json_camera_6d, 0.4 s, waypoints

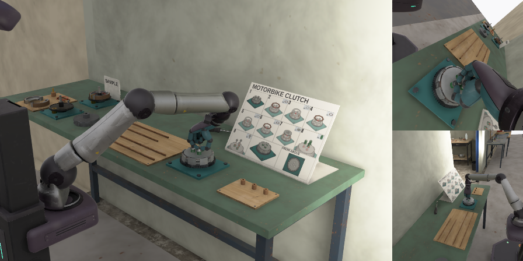R 13 75 1828, 1 93 37, -84 -19 50, 2, tips 17 33 106, 19 56 107, 7 43 72, -10 40 63, -21 39 57. Base. Camera 787, 0 -93 -36
{"arm": {"position": [0.013, 0.075, 1.828], "rotation": [-0.536, 0.314, -0.784, -0.844, -0.193, 0.500], "gripper": 0.002, "thumb": [0.017, 0.033, 0.106], "index": [0.019, 0.056, 0.107], "middle": [0.007, 0.043, 0.072], "ring": [-0.010, 0.040, 0.063], "little": [-0.021, 0.039, 0.057]}, "base": [0.000, 0.000, 0.000]}

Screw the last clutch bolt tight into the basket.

{"arm": {"position": [0.012, 0.079, 1.828], "rotation": [-0.465, 0.313, -0.828, -0.885, -0.167, 0.434], "gripper": 0.000, "thumb": [0.018, 0.037, 0.104], "index": [0.020, 0.052, 0.106], "middle": [0.007, 0.044, 0.071], "ring": [-0.010, 0.040, 0.063], "little": [-0.021, 0.040, 0.057]}, "base": [0.000, 0.000, 0.000]}
